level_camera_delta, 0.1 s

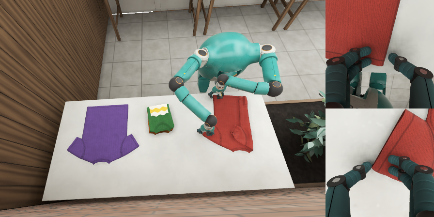R 260 1144 349, 4 100 -1, 100 -4 -8, 30, tips 0 -24 146, 12 23 147, -12 23 147. L 373 1145 645, 3 100 0, -100 3 -4, 30, tips 0 25 146, 12 -23 147, -12 -23 147. Base. Camera 1963, -3 90 43, 100 4 0

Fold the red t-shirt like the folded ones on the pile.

R500501500500500500499t500501500i500500500m500501500 L500503500500500500498t500499500i500500500m500500500 B500500500
